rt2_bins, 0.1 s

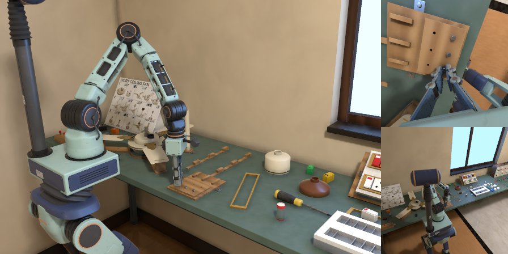R 276 -228 37, 0 0 -100, -87 -50 0, 10. Base. Camera -651 -1167 689, 69 65 -31, 67 -74 -3

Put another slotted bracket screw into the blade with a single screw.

0 128 128 133 128 128 128 241 128 128 128
